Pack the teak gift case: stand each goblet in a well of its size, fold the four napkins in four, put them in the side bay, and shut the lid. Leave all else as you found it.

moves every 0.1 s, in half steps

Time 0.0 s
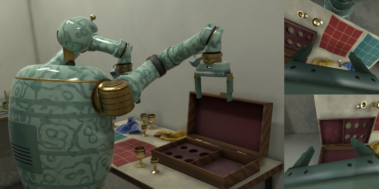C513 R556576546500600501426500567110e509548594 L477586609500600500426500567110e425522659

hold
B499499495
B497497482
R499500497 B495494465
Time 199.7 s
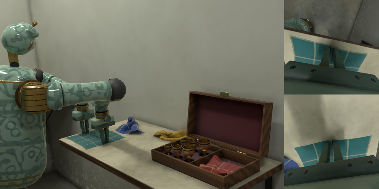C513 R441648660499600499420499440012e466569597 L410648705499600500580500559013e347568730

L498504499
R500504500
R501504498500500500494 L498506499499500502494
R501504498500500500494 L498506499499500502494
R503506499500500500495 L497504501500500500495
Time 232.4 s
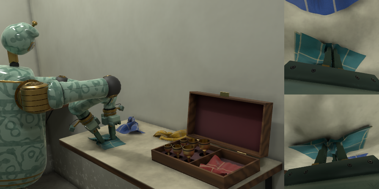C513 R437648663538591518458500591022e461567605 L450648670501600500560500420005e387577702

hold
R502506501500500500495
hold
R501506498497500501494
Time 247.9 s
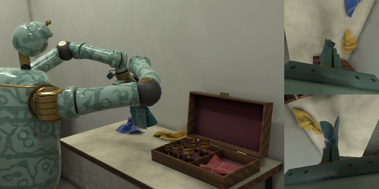C513 R493596622495590543422524442002e500560527 L482596636520597514579476557003e408530661

B497440500
B498439500
B497438501
B497438501
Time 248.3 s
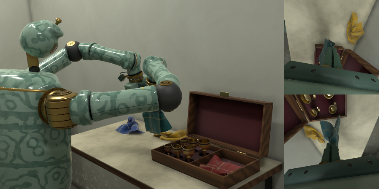C513 R507596600495590543422524442002e514560506 L497596614520597514579476557003e422530640

B497438500
B498440500
B498440500
B497442500
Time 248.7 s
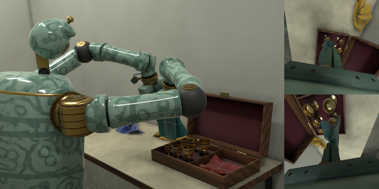C513 R522596579495590543422524442002e529560484 L511596593520597514579476557003e437530618

B497445500
B498448500
B498452501
B498457501
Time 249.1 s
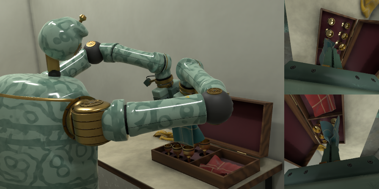C513 R534596560495590543422524442002e541560465 L524596574520597514579476557003e449530599

B498461500
B498465500
B499471500
B499476500
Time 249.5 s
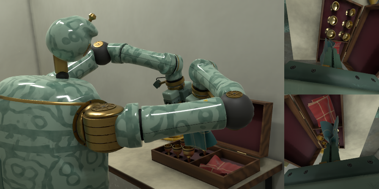C513 R543596547495590543422524442002e550560453 L532596561520597514578476557003e458530587

B499482500
B499487500
B500493500
hold
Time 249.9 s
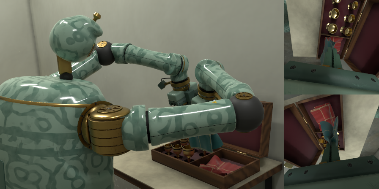C513 R546596542495590544422524442002e553560448 L535596556520597514578476557003e461530582

hold
hold
hold
hold
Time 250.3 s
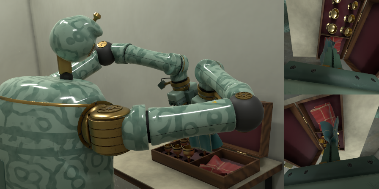C513 R546596543495590543422524442002e553560448 L535596557520597514578476557003e461530582

hold
hold
hold
hold
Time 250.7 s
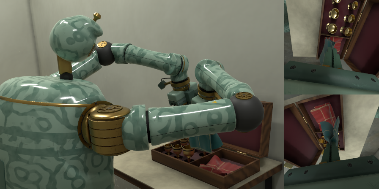C513 R546596543495590543422524442002e553560448 L535596557520597514578476557003e461530582

hold
hold
hold
hold
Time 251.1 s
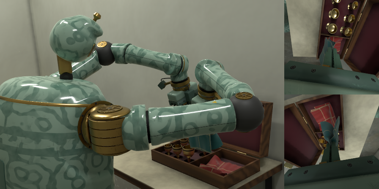C513 R546596543495590543422524442002e553560448 L535596557520597514578476557003e461530582

R502500501 L502500501
R506500501501500498500 L506500501501500498500
R513502502 L513502502
R518504505502500496500 L518504505502500496500
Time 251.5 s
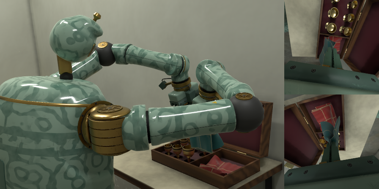C513 R547597543496590544422524442002e553561448 L536597557520597514578475557003e462531581

R521506506503500495500 L521506506505500496500
R526506506503500495500 L526506506505500496500
R527506505505500496500 L529506506503500495500
R526506506505500496500 L528504507503500495500
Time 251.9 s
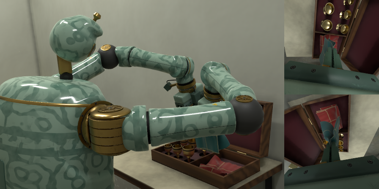C513 R553598544499589546423528443002e553563448 L542598558523596516578472556003e465534579

R528504507503500495500 L526504506503500495500
R528504507503500495500 L526506506505500496500
R528506507503500495500 L528506507505498496500
R526508506505500496500 L528506507503500495500
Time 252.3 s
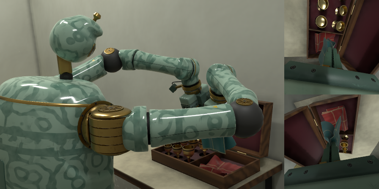C513 R559600546502588548424532444002e553564449 L548600560526595519577468556003e468537576

R525506508505500496500 L528508507503500495500
R525506508503500495500 L526508506503500495500
R525510508503500495500 L525510508505500494500
R524512510505500496500 L524510510505500494500
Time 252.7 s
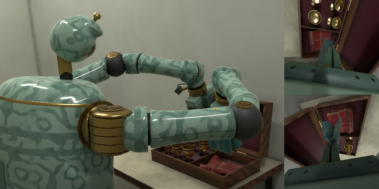C513 R565602548504587550425536445002e553567450 L554602562529593521576464555003e470541574

R524512510505500496500 L524512510503500495500
R524512510503500495500 L521512511503500495500
R521514511503500495500 L523512512504500493500
R521514511504500493500 L521514511505500494500
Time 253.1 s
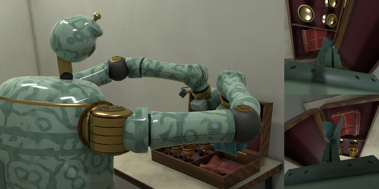C513 R570605551507585552426540445002e553569452 L560605564533592523574460554003e473545572

R521512511505500494500 L521514511505500496500
R522512509505500496500 L521512511503500495500
R521514511503500495500 L521514511503500495500
R520516510503500495500 L521516511505498494500
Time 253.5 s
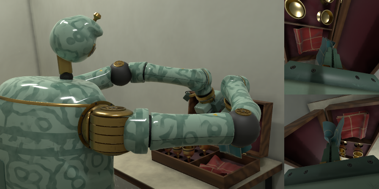C513 R575608553510583554428544446002e552572453 L564608567536590525573456553003e475549569

R516518508503500495500 L518520509
R513522505 L513520505502500496500
R507524504503500499500 L505524503
R500526500 L500526500501500498500e501506498
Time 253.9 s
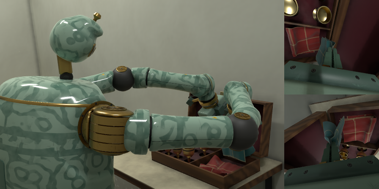C513 R578613554512582556429546447002e552575455 L567613568538589527572454552003e476554567

R492524494501500498500 L494524495
R488522489 L488522489
R481520488 L483518489
R480518487 L481518488
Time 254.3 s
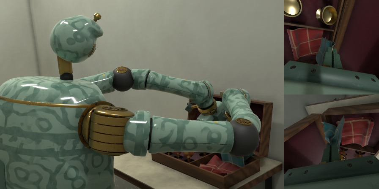C513 R576618553513582556429547447002e552578452 L565618566538588528571453552003e476554568

R482514486 L481514488
R486512488 L483512489
R488508492 L487506491
R491504495 L492504494
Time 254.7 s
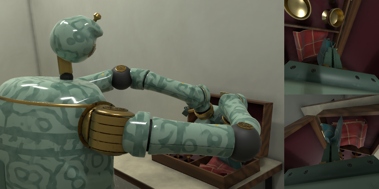C513 R572621550512582556429547447002e552579449 L562621564538588528571453552003e475553570

hold
hold
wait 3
R498498499
R498496499
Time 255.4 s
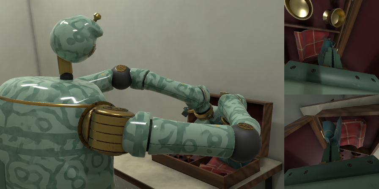C513 R572621550512582556429547447002e552579449 L562622564538588527572453552003e475553570

hold
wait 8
R496500498 L498500499
R495502497 L495502497
R492506494 L491506495
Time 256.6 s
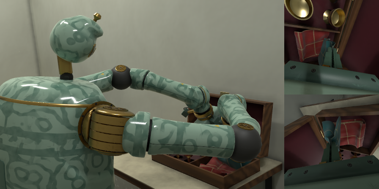C513 R572621550512582556429547447002e552579448 L562622564538588527572453552003e475553571

R490510493 L490510493
R487512491 L487512491
R485514490 L485514490
R485516490 L485514490
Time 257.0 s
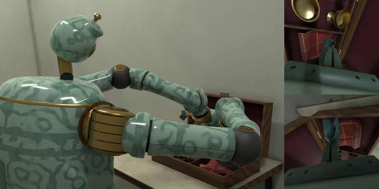C513 R569624548513582556429547447002e551581446 L559624562538588527571453552003e474552572

R485516490 L485516490
R487516491 L487516491
R487516491 L487516491
R487516491 L487516491
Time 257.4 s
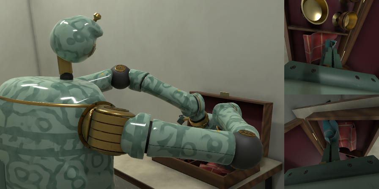C513 R566628546512582556429547447002e551583444 L556628560538588527571453552003e474553572

R487516491 L486516493
R485516490e498502490 L486516493
R485516490 L485516490
R487514491 L486516488
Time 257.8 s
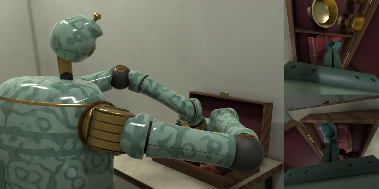C513 R564631544513582556429547447002e551584442 L554632558538588527571453552003e474553573

R487516491 L487518491
R487516491 L487518491e499512506
R485516490 L487516491e498514508
R487516491 L488514489e497510505
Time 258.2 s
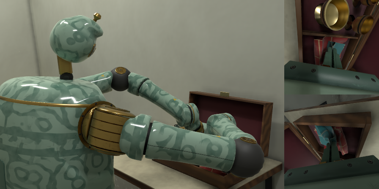C513 R561635543513582556429547447002e550586440 L551635557538588527571453552003e474555574

R487514491 L486514488
R487512491 L487514491
R488512492 L490512493
R492510494 L494508495
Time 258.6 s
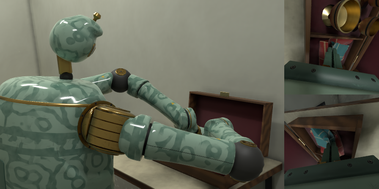C513 R558638541513582556429546447002e549587438 L548639554538588527571453552003e474556574

R496504495 L495504497
hold
R498500499 L498498499
L498498499
hold
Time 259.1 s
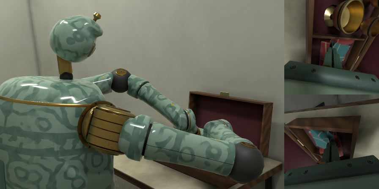C513 R558639540513582556429546447002e549587438 L548639554538588527571453552003e474556574

R500498500502500501510 L500500500500500500510
R500498500502500501504 L500498500500500500504
R502498501500500500500 L500498500500500500506
R503496504500500500509 L504496502
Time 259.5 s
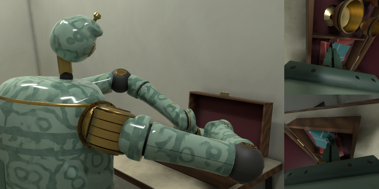C513 R558639540512582556429546448003e549588438 L548639554538589527572453552004e474556574

R504494505500500500523 L504494505501500498515
R506492505 L506492505
R507490504 L506490505500500500500
R504484497 L500484500
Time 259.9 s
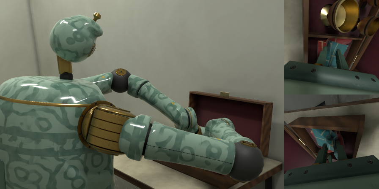C513 R560638541512582556429546448026e550587439 L549638555538588528571453552026e474556574

R499478488 L494476495
R497474485 L490472493
R495474484500500500503 L487474491500500500503
R493476483 L486476493500500500503
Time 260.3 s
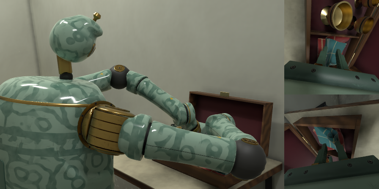C513 R559633539512582556429546448029e550584436 L548633554538588527571453552029e473552575

R492474480 L483474494
R490470475496502500500 L474468494499500502500
R487464469491504500503 L466462496497500505503
R485460468489504499500 L462460501495498506500
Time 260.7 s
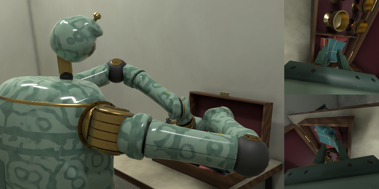C513 R557627533513584553428545447032e551580432 L543626553537589527572455552032e470546577

R484460469487504498500 L458462503495498506500
R486460475487504500500 L457464509496500507500
R487462482484504501504 L459466519496500507504
R490468493482506500500 L463468533494498508500
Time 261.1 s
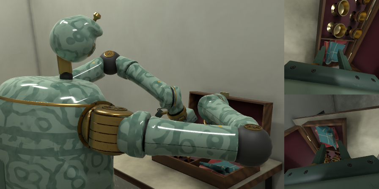C513 R554618528515588545426540445036e552574431 L534619555533591524574459554036e464539583

R495472502479506501500e506482523 L464472544492500512500e462478539
R496474507479506501500e508462547 L465474552492500512500
R495474509478506500500 L463474551492500512500
R495474509478506500500 L463476551492500512500
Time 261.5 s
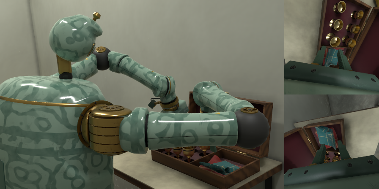C513 R553613529516594530424531443036e553566441 L526613565525595518576469556036e455536592

R498472508479506501503 L465472552493500510504
R497476505481504502500 L467476544493500510500
R495478504484504501500 L472480537495500509500
R495486504489504499500 L481486528496500507500
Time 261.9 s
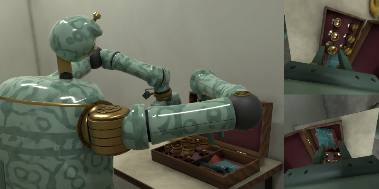C513 R553608530516597516422523442039e553559450 L520608575519597513578477558040e447535599

R498490504494502499500 L489490517
L495494506499498502500
hold
hold
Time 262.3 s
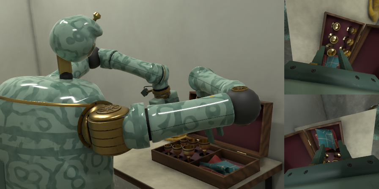C513 R553607531516598513422521442039e553557452 L518607577517598512578479558040e445534600

hold
hold
B501504500
B501510500
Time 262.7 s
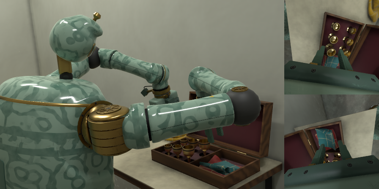C513 R552607531516598514422521442039e552557452 L518607577517598513578479558040e445534601

B502518499
R496498503498500499500 B503526500
B505533500
B506539499
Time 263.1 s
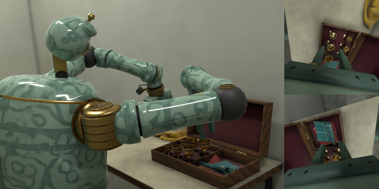C513 R546607542517598513422521442039e547557462 L512607588517598512578479558040e440534610

B506545499
B507551499
B508556499
B508561499
